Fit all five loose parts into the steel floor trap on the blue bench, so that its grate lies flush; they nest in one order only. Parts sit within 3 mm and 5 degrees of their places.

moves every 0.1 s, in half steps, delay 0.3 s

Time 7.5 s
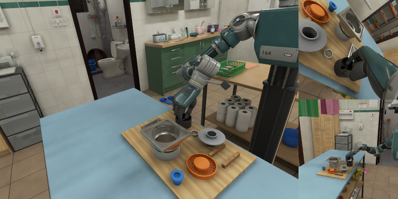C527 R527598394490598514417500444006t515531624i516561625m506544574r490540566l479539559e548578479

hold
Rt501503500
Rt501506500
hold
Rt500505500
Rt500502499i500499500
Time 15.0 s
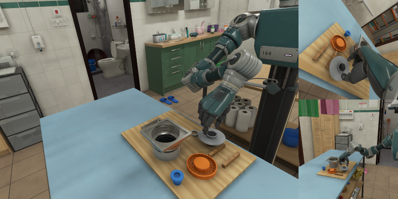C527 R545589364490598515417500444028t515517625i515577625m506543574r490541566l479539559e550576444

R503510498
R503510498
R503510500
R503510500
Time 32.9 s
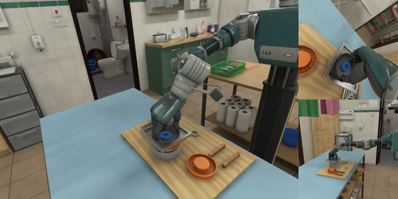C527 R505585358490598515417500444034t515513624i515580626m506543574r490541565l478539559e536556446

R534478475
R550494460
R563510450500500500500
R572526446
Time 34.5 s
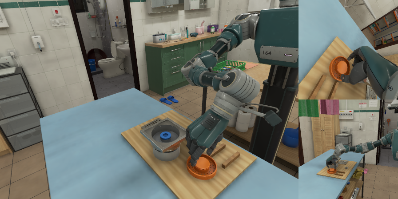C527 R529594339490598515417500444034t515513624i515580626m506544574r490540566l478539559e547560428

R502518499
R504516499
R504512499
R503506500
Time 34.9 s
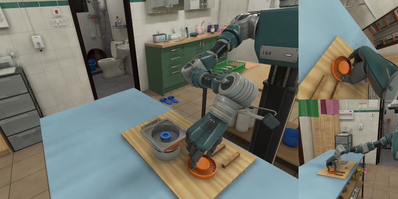C527 R529598339491599514417500444034t515513624i515580626m506544574r490540566l478539559e547562429

hold
hold
hold
Rt500505500i500495500
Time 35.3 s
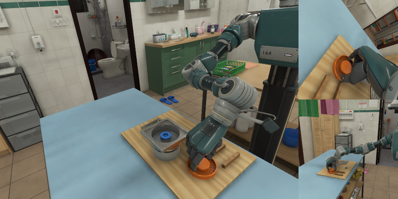C527 R530600339491599514417500444034t515513624i515580626m506544574r490540566l478539559e548563429

hold
Rt500505500i500495500
Rt500504500i500494500
Rt500499500
Rt500503499i500496499
Rt501508499i501493499m500500497r500500497l501500498
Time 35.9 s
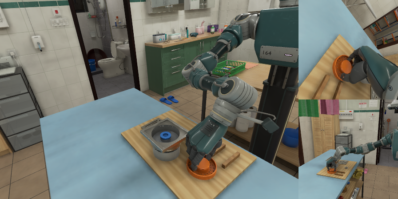C527 R530600339491599514417500444027t515518625i515575626m506544574r490540566l478539559e548563429

Rt501511499
R502492499t501511499i501492499m500500497r500500497l501501497
R502480499i501491498m500500497r500500497
R503460500i501490498m500500497l501500498
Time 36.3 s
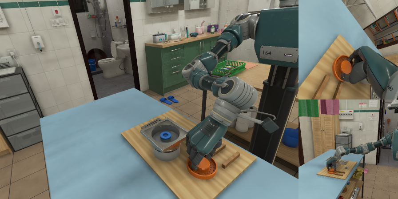C527 R530600339491599514417500444026t515518624i515574626m506544572r490540564l479540558e548563429

R503440500m500500497r500500497l500500498
R498422504e484462492
R492406509m500500497r500501497l500500498e479452496
R480400517
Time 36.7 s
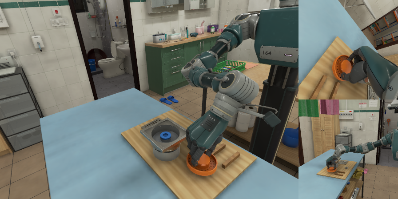C527 R529592339491599513417500444025t515519625i515574625m506544568r490540561l479540555e546560428

R469402526m500500497r500501497l500501498
R456416535
R444436545m500501498r500501498l500501498
R438468551
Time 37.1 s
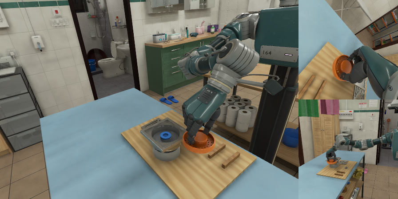C527 R525571342491599513417500444025t515519625i515574625m506544565r490541558l478540553e541550429

R437500552
R445534546m500501499r499502499
R460558533e492524546
R477564520
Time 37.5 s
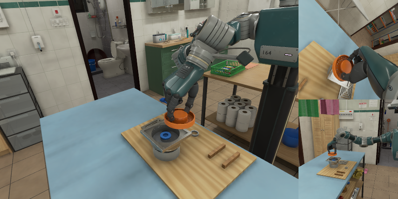C527 R512564353491599514417500444026t515519625i515574625m506545563r490542556l478541551e536547438

R493550508
R501532502
hold
R502502499
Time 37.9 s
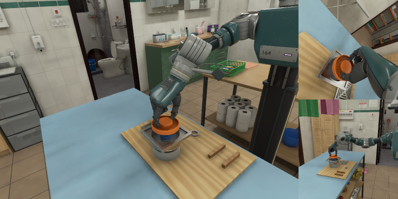C527 R505576358491599514417500444026t515519625i515574625m506546563r489543556l478541551e535552445

hold
hold
R503500500
R503504500
R501508502
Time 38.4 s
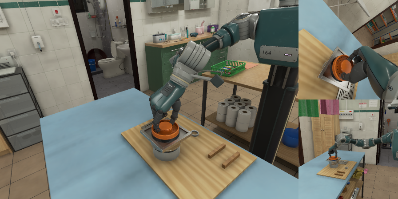C527 R505578358491599514417500444026t515519625i515574625m506546563r489543556l478541551e536553445

R501510502
R503510500
R503508500
R504508499
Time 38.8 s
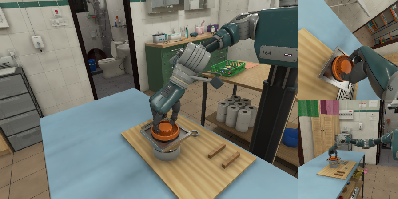C527 R505579358491599514417500444026t515519625i515574625m506546563r489543556l478541551e536554446

R503510500
R503510500
R503510500
R503508498
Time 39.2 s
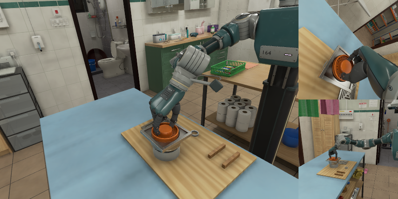C527 R505581358491599514417500444026t515519625i515574625m506546563r489543556l478541551e536555446

R503508498
R504508499
R503510500
R503510500
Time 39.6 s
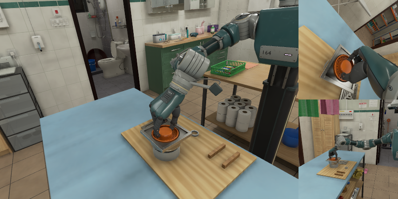C527 R505584358491599514417500444026t515519625i515574625m506546563r489543556l478541551e537556446

R503510500
R503506500
hold
hold
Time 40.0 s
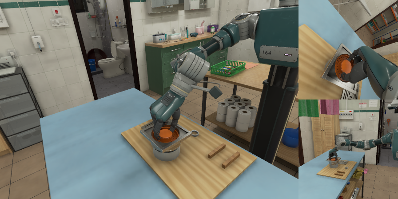C527 R505586358491599514417500444026t515519625i515574625m506546563r489543556l478541551e537557447

hold
Rt500507499i500493499
Rt500502500i500498500
Rt500499500i500501500
Rt500499500i500501500
Rt500498500i500502500
Rt500498500i500502500
Rt500495500i500505500m500499502r500499501l500499501
Rt500497500i500504500m500499505l501498503
Rm500500506r500498506l501498505
Rm500500506r500499504
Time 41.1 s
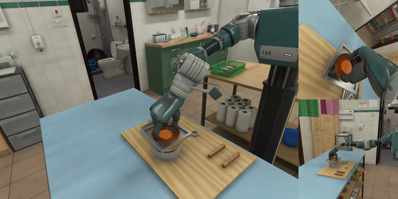C527 R505586358491599514417500444030t515516625i515577625m506546563r489543556l478541551e537557447

Rm500500505r500498507
R503486500m500499505r500499505l500500502
R503474500t500499500i500502500
R502466503498498501500i500501500r500500502l500500502
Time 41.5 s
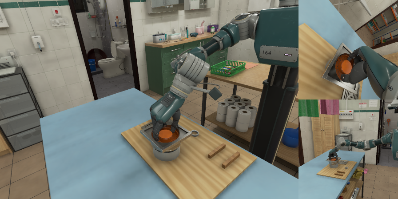C527 R505586358491599514417500444033t515514625i515579625m506545570r490541561l478539556e537557447

R504466509496498498500
R504472529492498493500l501500502
R507480552487498490500
R509488576481498484500e491514594
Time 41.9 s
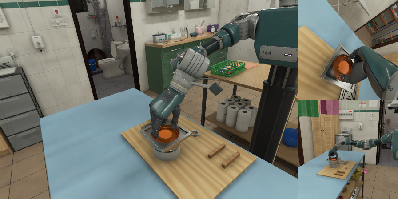C527 R505581359490599513418499443034t515513625i515581625m506544574r490540565l478539558e536556448

R512496589477498482500
R512512589477496482500
R512526576477496482500
R507542550481498484500
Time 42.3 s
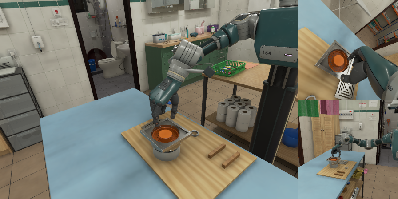C527 R506578371499600501419500442034t515513625i515581625m506544574r490540566l479539559e535558466

R504554525482498486500
R500562497482498486500
R497562480482498486500
R499550476486498488500
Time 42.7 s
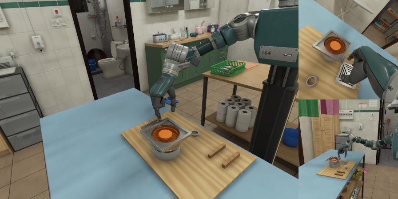C527 R508584384511598485420500440034t515513625i515581625m506544574r490540566l479539559e540564485

R500534483491498494500
R501516492
hold
hold
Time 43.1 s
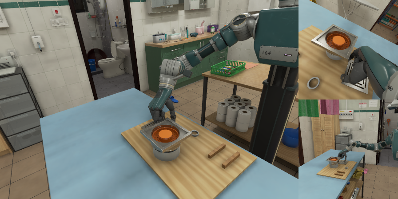C527 R508596380520594474421500438034t515513625i515581625m506544574r490540566l479539559e543570485

hold
R504508499499502498500
R506516501
R501518504
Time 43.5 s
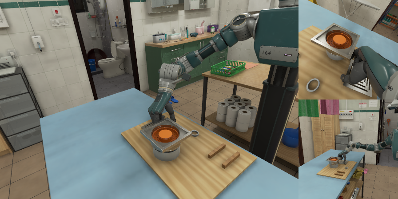C527 R508598380520594473421500438034t515513625i515581625m506544574r490540566l479539559e544570485

R496512511
R490506517500502500500
R482502523500504500500
R474500535500504500500
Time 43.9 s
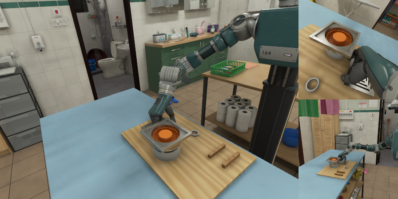C527 R507601381521594473421500439034t515513625i515581625m506544574r490540566l479539559e545571486

R468500541500506500500
R466500545500506500500
R468500544500506500500i500499500
R473502538e499484526
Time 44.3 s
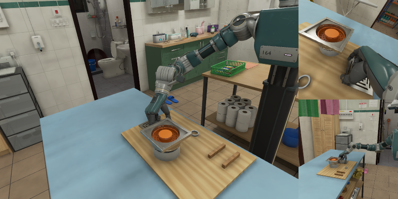C527 R502601387520594472419500441034t516513625i515581625m506544574r490540566l479539559e545570491

R480502530501502502500i499499500
R485500526501502502500t498500500
R488500521t498501499i499500500
R490500520
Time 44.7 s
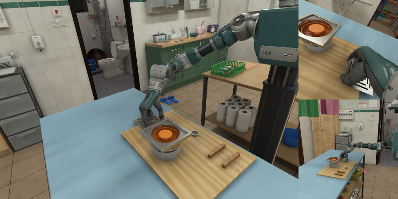C527 R495601396519594471417500444034t516513625i515580625m506544574r490540566l479539559e545567497

R492500516
R498492507t498500500
R505484496
R506482495495500496500
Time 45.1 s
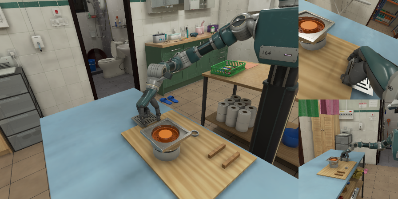C527 R493601400519594471417499444033t515514624i515580625m506544574r490540566l479539559e546565500

R503484500488502494500t500500501
R497488510481502492500t501500500
R493490518476502488500
R489498526474504485500t501500500
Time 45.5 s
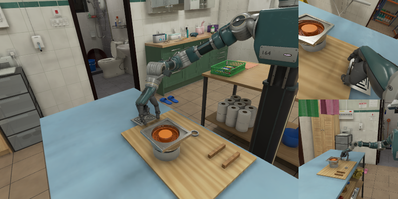C527 R493598400521592467417499445034t514513624i515580625m506544574r490540566l479539559e546565501

R486504531472504486500
R485508534472504486500
R485508534472504486500
R486508531473504488500
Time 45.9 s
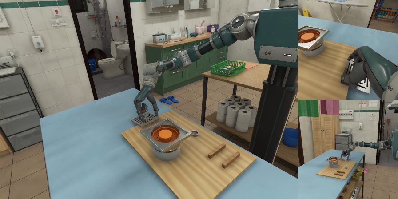C527 R490597404529582450415497447034t515513624i514580625m506544574r490540566l479539559e549565506

R486508528476504488500
R491506522481504492500
R494504515485502494500
R499502508
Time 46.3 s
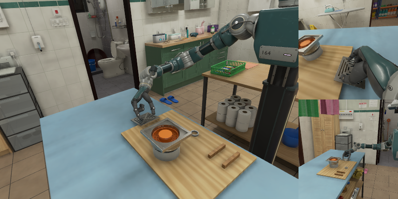C527 R487599411534567434414495450034t515513624i514580625m506544574r490540566l479539559e554569509

hold
R503498498500500500500
hold
hold
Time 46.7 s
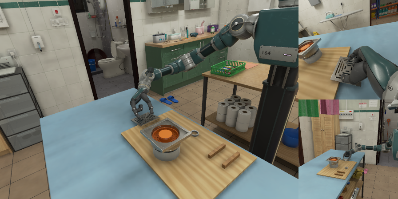C527 R486599413536562430413495451034t515513624i514580625m506544574r490540566l479539559e555571509

R503498500t500497501i501504501m500500505
Rt500490501i504512501m499504523
Rt500481500i506519500m498526543
Rt501479498i506517499m498552544
Rt501484497i506514497m499556527
Ri504507498m502535508
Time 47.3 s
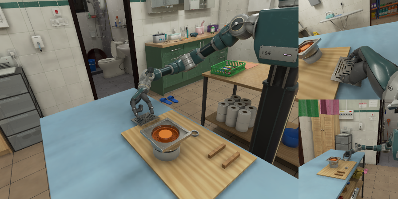C527 R486599413536561430413495451044t515507625i517588627m506544589r490540566l479539559e555571509

Rt500497499i502504499m502517500
hold
Rm501504500
hold
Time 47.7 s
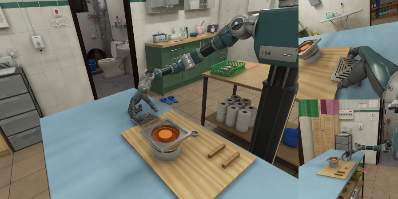C527 R486599413536561430413495451096t515488623i524605624m505601625r490540566l479539559e555571509

hold
R503504498501500502500
R502510496
R501512494501500502500
R502512496
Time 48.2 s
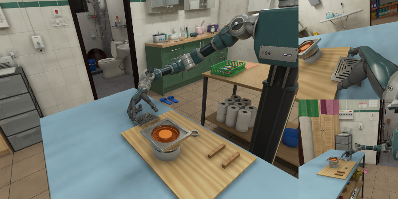C527 R486599413536562430413495451096t515488623i524606624m506606625r490540566l479539559e555571509

R504512499
R507510500
R507506500
R508504501
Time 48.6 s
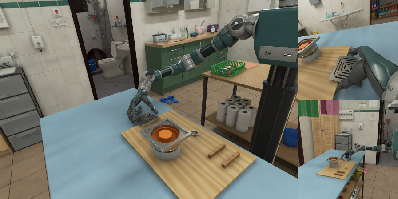C527 R485602412535562430413494451096t515488623i524606624m506606625r490540566l479539559e556573508

hold
hold
Rm499497500
Rm499497501
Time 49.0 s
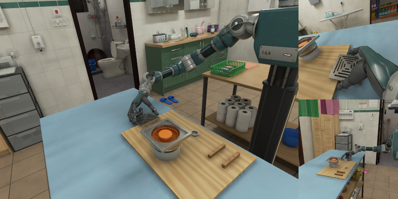C527 R486604412535562430413494451096t515488623i524606624m507608625r490540566l479539559e556573508

Rt500508502i500498501
R506498501i500495501m500499500
Rt500507501
R506498501i500496500
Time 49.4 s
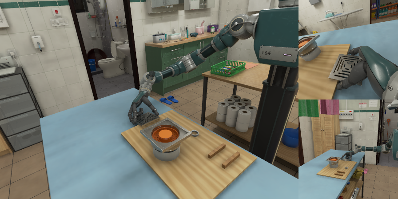C527 R486604412535562430413494451096t515488623i524606624m506607625r490540566l479539559e556573508

R506498501t500499500i500500499
Rt500499500i500502498
R504498502
Ri500504498
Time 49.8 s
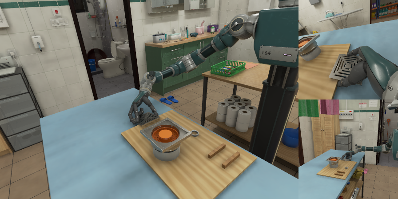C527 R487604412535562430413494451093t515495624i523596627m506609625r490540566l479539559e557573508

hold
Rt500506501i500506498m500495501
Rt500512502i500503499m500492501r500501498l500500498
R504494499t500517502i500500501m500490502r500500497l501500497
R504488499i500499500m500490502
R502482499m500489502r500500497l501501497
R502476499t501513501m501486501r500500497
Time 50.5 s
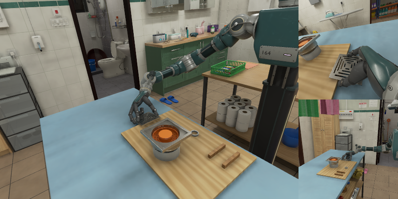C527 R487604413535562430413494451090t515496625i523595627m506608625r490540565l479539558e557573509

R502480499l500500498
R503488500r500500497l500500498e494492502
hold
Rr500501497l500501498
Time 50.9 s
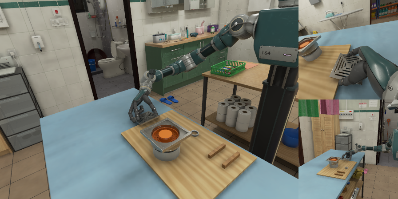C527 R487601413535563430413495451088t514498625i523595627m505609625r490540561l479540555e556572510

R502496499t501516501i500499500l500501498
R505486496501500502500t501519502i500498501m501485502r500501498
R507474492504500502500t501519501i500497501m501484502r500501499l500501499
R509460478506500505500r500501499l500501499
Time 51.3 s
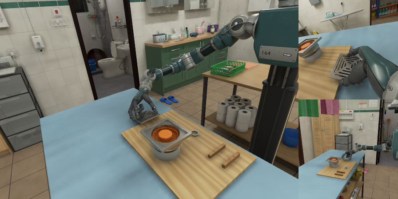C527 R487600413535562430413495451089t514498625i523595627m505608625r490540558l478540553e556571510

R516450461509500508500m501482501r500501499
R522444443512500509500
R528444431513500510500
R531446422513498510500r499501499
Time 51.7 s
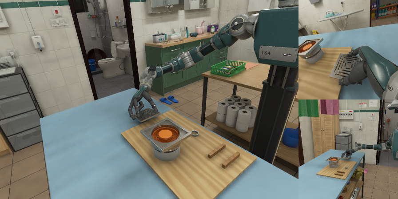C527 R488595410534566433413494451086t515499625i523592628m505609625r490542557l478542551e553567511

R533448418514498509500
R534450415516500511500
R534454415514500512500
R535460414513500510500
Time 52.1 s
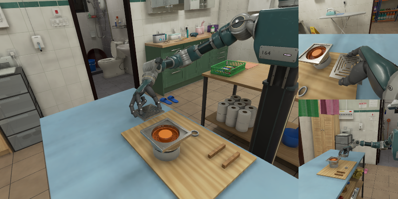C527 R494584395530574440414493449086t515499625i523592628m505609625r490542556l478542551e546564502

R535464414513500510500
R535470414513498510500
R533478418513498510500
R528492431512500509500
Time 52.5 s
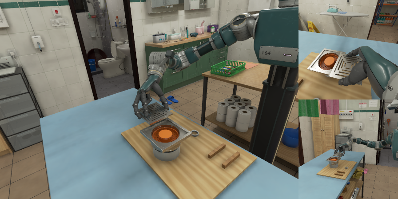C527 R500576376524582448414492449086t515499625i523592628m505609625r489543556l478542551e540564485

R523504448510500507500t499518501m502482502
R516516471
R507522490502500503500
R504516499
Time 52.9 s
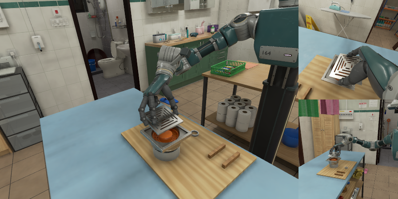C527 R506573360518588456415491448086t515499625i523592628m505609625r489543556l478542551e537564469

hold
hold
hold
hold
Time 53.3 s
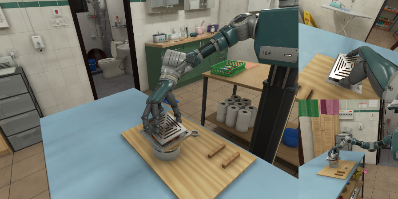C527 R507577358517589458415491447086t514499625i523592628m506609625r489543556l478542551e538565468

R506502501501502502500
R507506502504502502500
R507506502
R503504500
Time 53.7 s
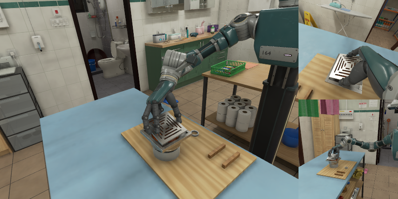C527 R507577358516589458415491448086t514499625i523592628m506609625r489543556l478542551e538565468

R503504500
R503504500
R503502500
R503502500
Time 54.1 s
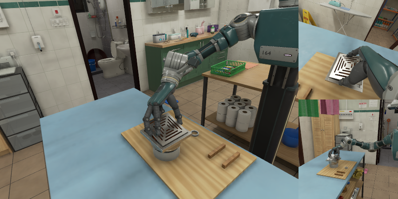C527 R507579358516590459415492448086t514499625i523592628m506609625r489543556l478542551e538566468

hold
hold
R503500498t500509501m500491501
Rt500501500m500501500
